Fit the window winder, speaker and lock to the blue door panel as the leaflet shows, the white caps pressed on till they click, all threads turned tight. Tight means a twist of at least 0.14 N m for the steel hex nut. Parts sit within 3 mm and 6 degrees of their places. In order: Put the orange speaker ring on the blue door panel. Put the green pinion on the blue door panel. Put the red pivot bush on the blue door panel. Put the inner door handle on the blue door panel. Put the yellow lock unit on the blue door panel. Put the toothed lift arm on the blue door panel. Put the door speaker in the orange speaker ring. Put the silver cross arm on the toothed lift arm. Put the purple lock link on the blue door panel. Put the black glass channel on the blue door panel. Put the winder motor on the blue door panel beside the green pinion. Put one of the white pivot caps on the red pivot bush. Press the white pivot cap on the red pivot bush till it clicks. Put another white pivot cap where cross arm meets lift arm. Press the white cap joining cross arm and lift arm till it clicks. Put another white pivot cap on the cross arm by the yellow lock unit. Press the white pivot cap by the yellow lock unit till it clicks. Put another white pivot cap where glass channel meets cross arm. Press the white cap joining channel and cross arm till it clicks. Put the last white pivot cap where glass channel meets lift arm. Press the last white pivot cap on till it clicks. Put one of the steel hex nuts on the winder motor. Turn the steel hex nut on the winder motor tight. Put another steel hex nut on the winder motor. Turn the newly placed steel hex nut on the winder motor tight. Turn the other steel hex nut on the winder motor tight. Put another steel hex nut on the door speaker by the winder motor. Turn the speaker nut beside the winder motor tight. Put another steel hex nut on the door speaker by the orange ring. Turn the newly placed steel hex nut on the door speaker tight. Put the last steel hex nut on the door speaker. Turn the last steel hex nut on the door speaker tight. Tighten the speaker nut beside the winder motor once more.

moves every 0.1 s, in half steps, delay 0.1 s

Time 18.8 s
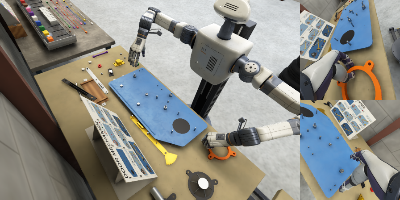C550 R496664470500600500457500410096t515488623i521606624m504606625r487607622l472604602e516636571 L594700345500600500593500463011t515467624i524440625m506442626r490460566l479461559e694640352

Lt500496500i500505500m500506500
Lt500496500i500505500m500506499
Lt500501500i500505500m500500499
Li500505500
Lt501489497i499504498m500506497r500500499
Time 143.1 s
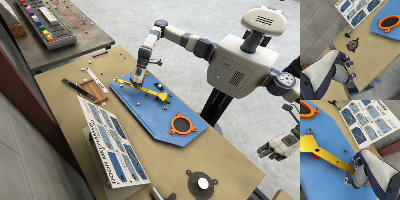C550 R497688429499600499462499407012t517527608i519563609m506545563r490543556l478541551e530641531 L637663321500600500590500543027t515474624i524433626m506433625r490460566l479461559e738637340

R500500500496502501500
R500500500496500501500
R500500500496500501500
R500500500494500502500e508510506
hold
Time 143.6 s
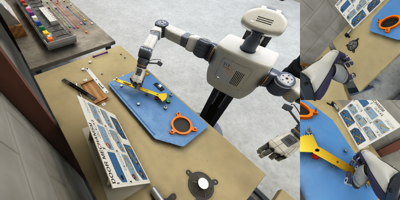C550 R497688429498600495462495408012t517527608i519563609m506545563r490543556l478541551e532642532 L637663321500600500590500543027t515474624i524433626m506433625r490460566l479461559e738637340

R500498500497502503500
hold
R502498499498500501500
hold
hold
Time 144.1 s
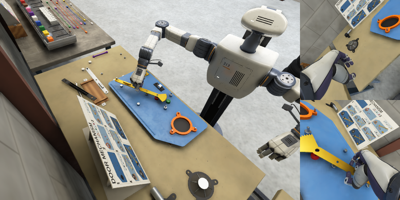C550 R497689429497600494462493408012t517527608i519563609m506545563r490543556l478541551e532643533 L637663321500600500590500543027t515474624i524433626m506433625r490460566l479461559e738637340

R501504502498502501500
R499508502496502501500
R501508502
hold
hold
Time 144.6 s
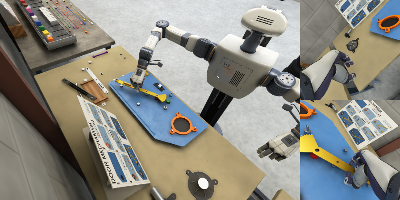C550 R497690429496600492461491408012t517527608i519563609m506545563r490543556l478541551e533643534 L637663321500600500590500543027t515474624i524433626m506433625r490460566l479461559e738637340

R500496500
hold
R500498500
R500504500
R500508500
R500508500498500501500
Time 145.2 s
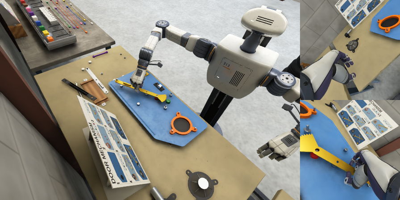C550 R497691429496600492461491408012t517527608i519563609m506545563r490543556l478541551e533643534 L637663321500600500590500543027t515474624i524433626m506433625r490460566l479461559e738637340

R502508499
R502510501
R502514499
R500516500
R500514500
